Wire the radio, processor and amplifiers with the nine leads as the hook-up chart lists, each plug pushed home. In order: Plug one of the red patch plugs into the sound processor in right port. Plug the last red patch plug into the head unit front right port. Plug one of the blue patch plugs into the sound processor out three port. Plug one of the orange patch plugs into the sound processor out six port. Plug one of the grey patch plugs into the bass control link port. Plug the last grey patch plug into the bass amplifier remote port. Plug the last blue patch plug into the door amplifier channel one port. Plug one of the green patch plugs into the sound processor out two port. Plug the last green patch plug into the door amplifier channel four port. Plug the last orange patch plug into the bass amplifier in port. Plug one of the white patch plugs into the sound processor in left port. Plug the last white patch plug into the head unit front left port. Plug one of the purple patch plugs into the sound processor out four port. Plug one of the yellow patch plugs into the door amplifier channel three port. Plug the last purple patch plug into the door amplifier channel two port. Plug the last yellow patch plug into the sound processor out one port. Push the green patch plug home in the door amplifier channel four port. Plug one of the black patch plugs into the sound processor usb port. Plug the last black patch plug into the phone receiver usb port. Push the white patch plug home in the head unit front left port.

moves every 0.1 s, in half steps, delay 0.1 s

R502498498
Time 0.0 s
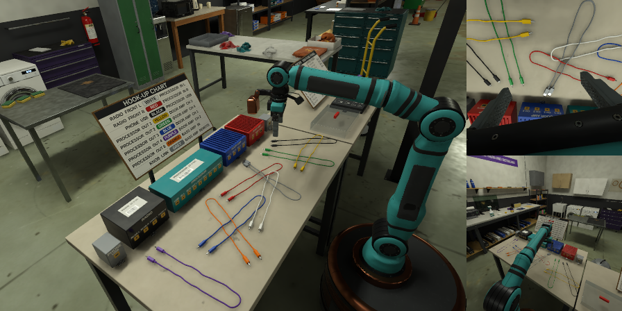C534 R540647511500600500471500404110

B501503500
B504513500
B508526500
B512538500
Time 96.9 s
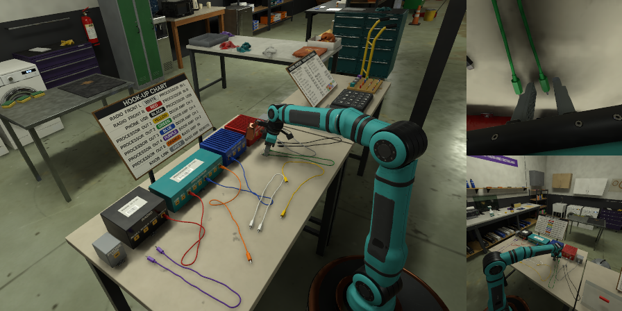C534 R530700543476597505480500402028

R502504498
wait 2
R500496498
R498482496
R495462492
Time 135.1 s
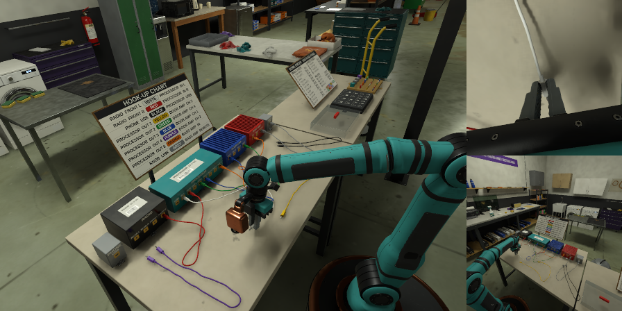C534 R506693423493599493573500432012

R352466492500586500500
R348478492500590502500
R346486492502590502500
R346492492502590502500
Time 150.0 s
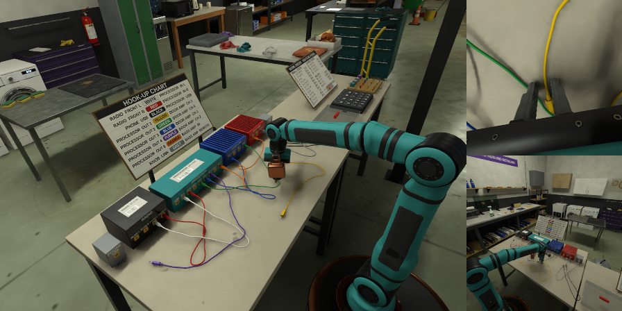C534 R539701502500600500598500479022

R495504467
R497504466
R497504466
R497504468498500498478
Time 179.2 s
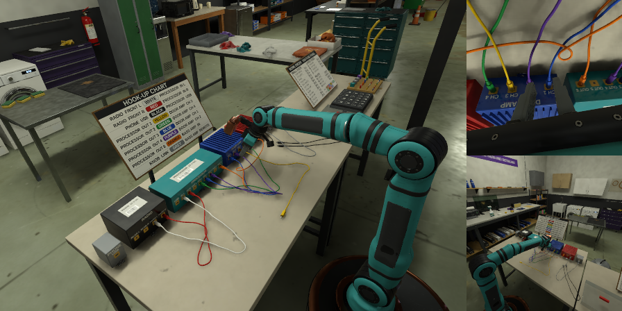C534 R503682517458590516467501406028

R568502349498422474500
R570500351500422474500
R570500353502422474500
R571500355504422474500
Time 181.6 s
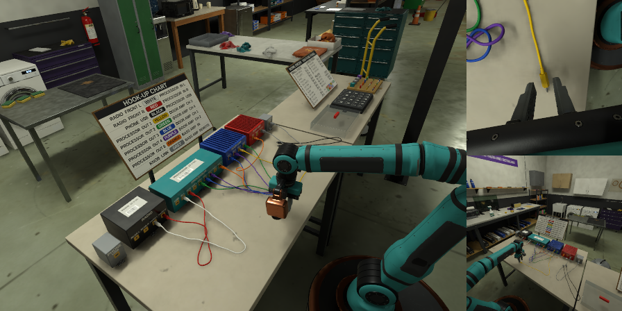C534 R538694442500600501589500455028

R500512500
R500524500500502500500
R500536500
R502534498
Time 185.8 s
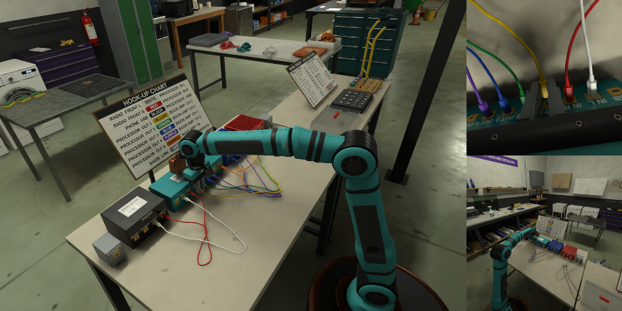C534 R455693471500600500443500418012

R474498520
R477498516
hold
R492498505
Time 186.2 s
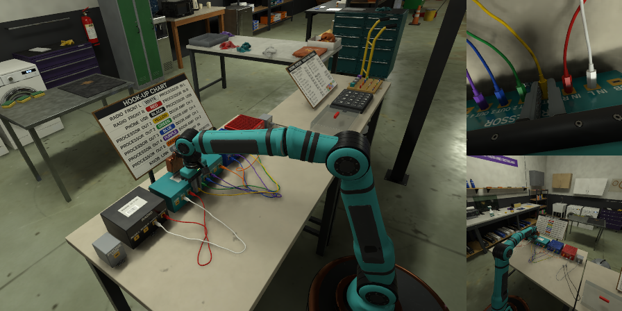C534 R452693473501600499443500418012

R494498504
R498498502
R502498498
R504498496
hold
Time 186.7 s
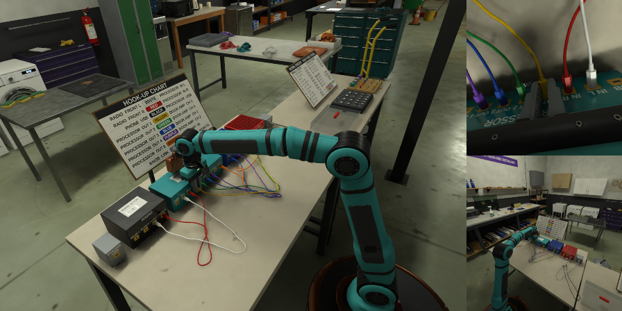C534 R452693473501600500443500418012

R504498498500502500500
hold
hold
R504498498500500500516
hold
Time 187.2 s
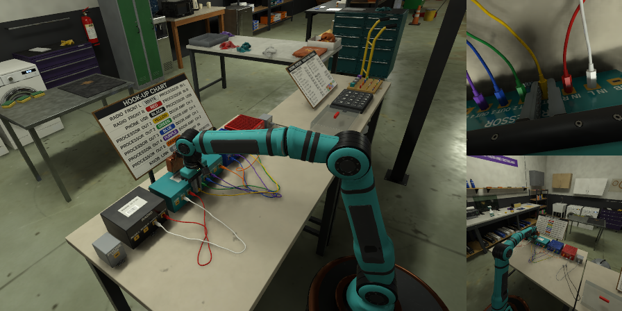C534 R452693473500600500442500418012

hold
hold
R502494498
R504480496
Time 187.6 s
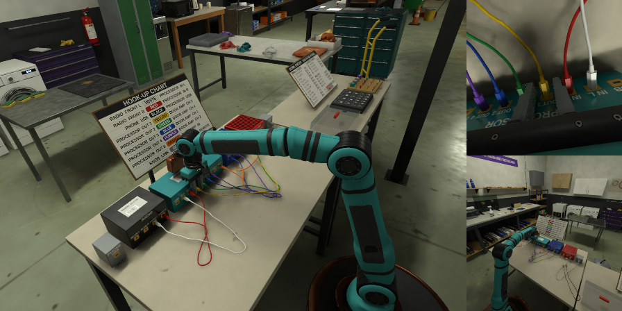C534 R453693473500600500442500418028

R512460501
R532442523
R556438555
R575454592
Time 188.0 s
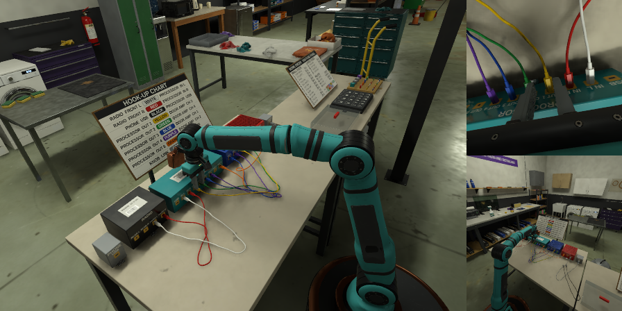C534 R456687475500600500442500418028

R583476617
R588492629
R588498633
R590498633
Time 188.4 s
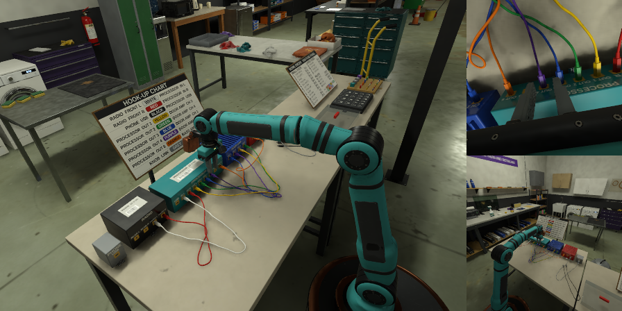C534 R470682495500600500442499418028

R590500633
R590500633502498500500
R590498633502498500497
R588498633
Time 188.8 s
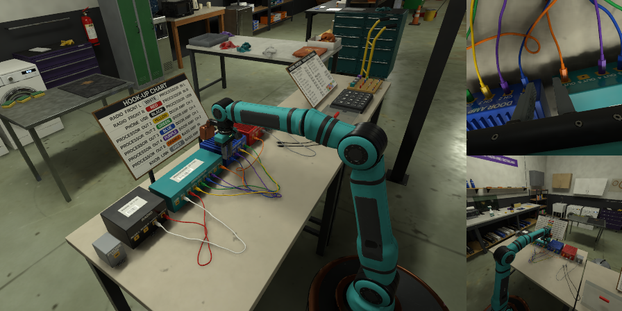C534 R486682519499600499443499418027

R588500631
R584504627
R579512615
R556526581
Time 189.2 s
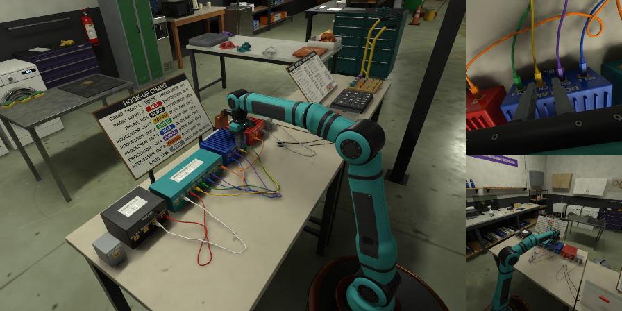C534 R501683542499600499443499418025

R531534545
R509526513
R504512502
hold
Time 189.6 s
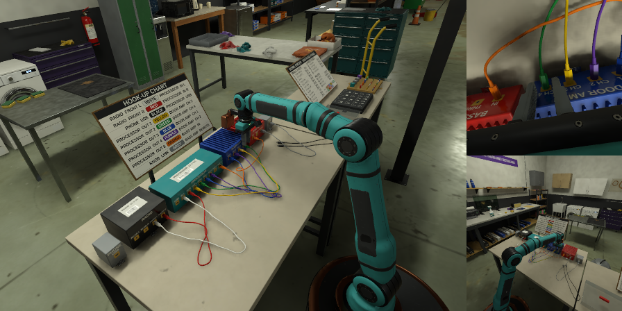C534 R506688551499600500443499418025

hold
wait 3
R500496496
hold
R500496496
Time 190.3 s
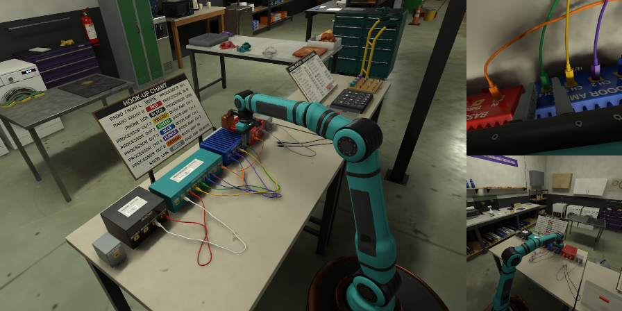C534 R507688551500600500443500418025

hold
hold
R500514496
R500530496
R500530498
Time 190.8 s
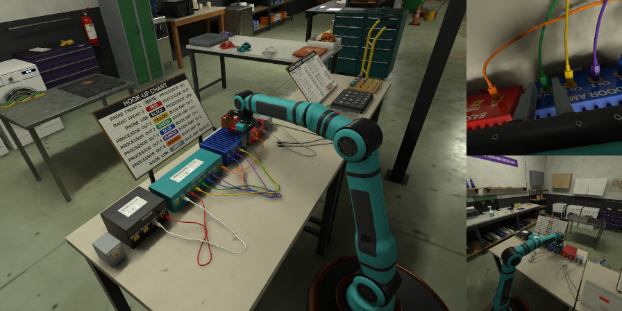C534 R506690551500600500443500418025

R500518498
hold
hold
hold
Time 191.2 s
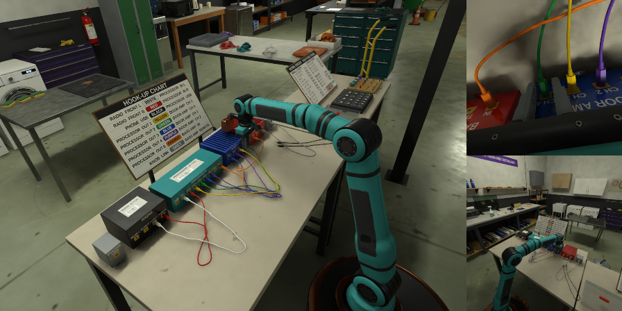C534 R506693551500600500443500418025

R502496498500500500475
hold
hold
hold
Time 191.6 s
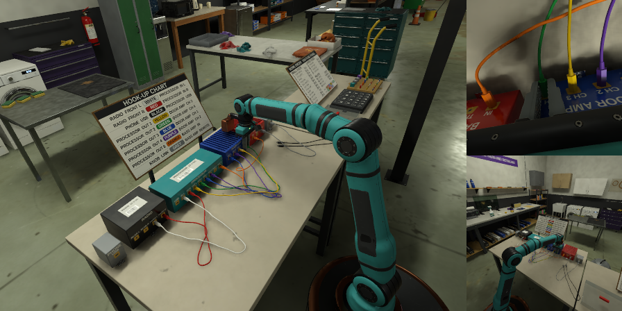C534 R506693551500600500443500418012

R498498498
R494498502
R490498503
hold
R492498503
hold
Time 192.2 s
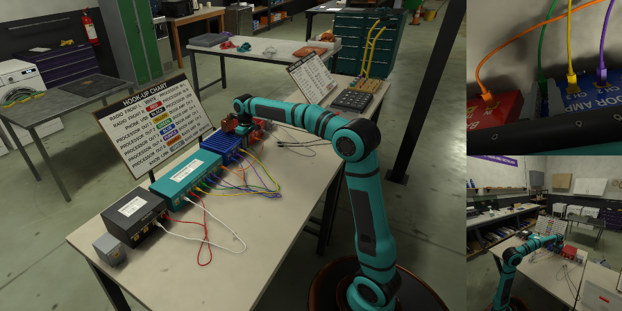C534 R506693551501600499443500418012

R496498502
R500498498
R502498496
R502498494
hold
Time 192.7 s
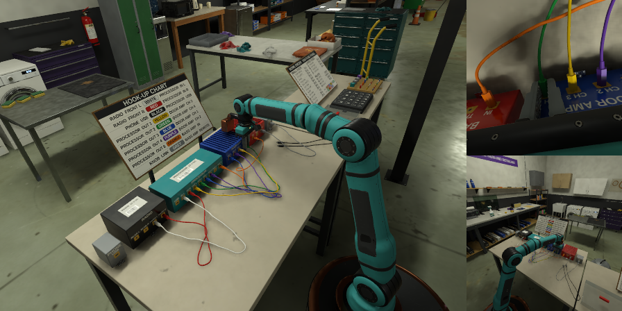C534 R506693551500600500443500418012

hold
R502498496500500500516
hold
hold
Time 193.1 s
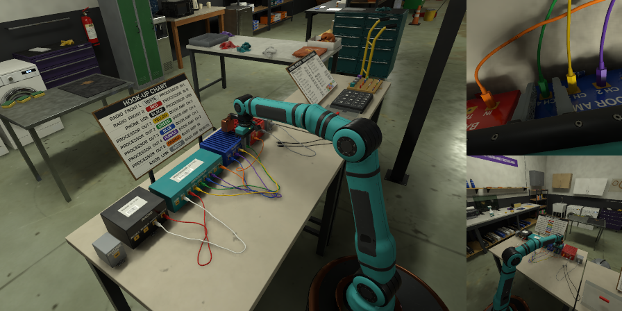C534 R506693551500600500443500418028

hold
R502494498
R502482496
R510466495500498500500
R532444497502492502500
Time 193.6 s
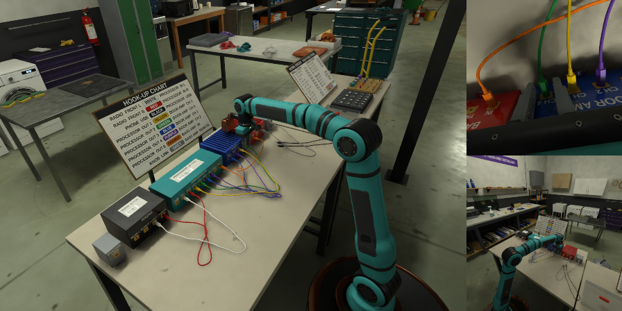C534 R507692551500600500443500418028

R560434501504486506500
R593444513507476513500
R615470523509468515500
R630490532509462517500
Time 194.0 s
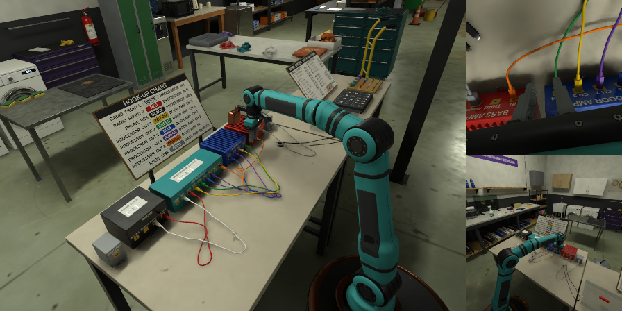C534 R518683552495600502451500413028

R632498534509460517500
R632498534507460519500
R628504530507462519500
R608526524505468514500
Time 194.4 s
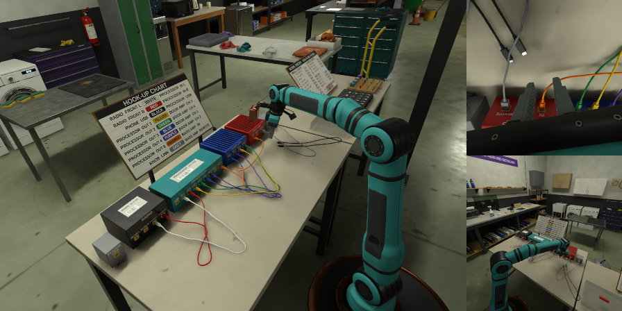C534 R541683558483598504474500403028

R581548518503476510500
R545558512502486506500
R520548504
R506526498
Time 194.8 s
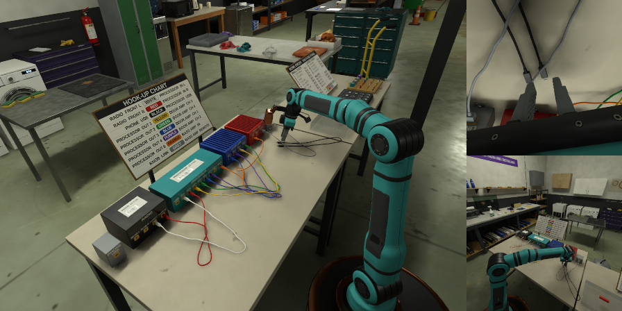C534 R554691562475597503488500401028

hold
hold
hold
hold
R480500498500498500500
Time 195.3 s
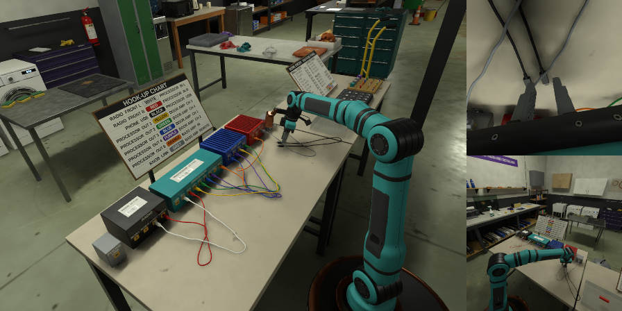C534 R555693562476597503488500401028

R462502501500496500500
R454514502
R464524503500496500500
R480532500
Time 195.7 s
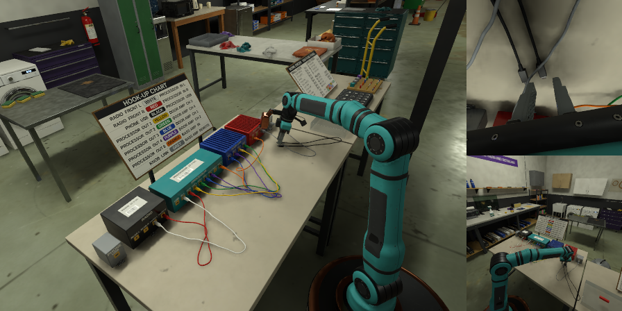C534 R549695562476597503490500401028

R492532497
R504524496
R514512497
R522504496
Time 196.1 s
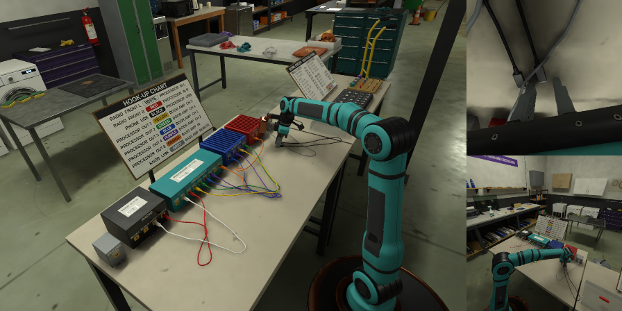C534 R547701562476597502491500400028

R526500496
R526498496
R524498496500500500472
R518498497
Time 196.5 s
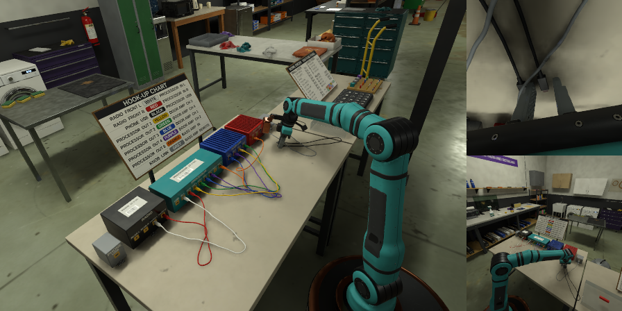C534 R551701562475597502491500400027

hold
hold
R500496496
R497484488
R492466473
